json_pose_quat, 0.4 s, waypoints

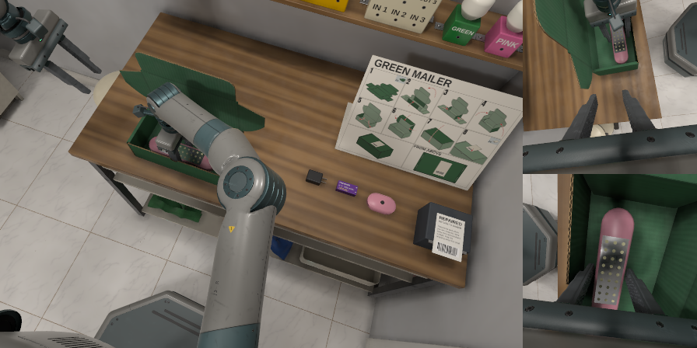R 637 157 741, 0 0 -100, 100 8 0, 63. L 638 393 950, 19 -33 -93, -98 -8 -17, 50. Base. Camera 280 -209 1659, 39 13 -91, 41 -91 5
{"right": {"position": [0.637, 0.157, 0.741], "rotation": [0.000, -0.679, -0.734, 0.000], "gripper": 0.063}, "left": {"position": [0.638, 0.393, 0.950], "rotation": [0.057, 0.710, -0.677, 0.185], "gripper": 0.050}, "base": [0.000, 0.000, 0.000]}

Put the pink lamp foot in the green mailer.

{"right": {"position": [0.637, 0.156, 0.781]}, "left": {"position": [0.638, 0.392, 0.951]}}
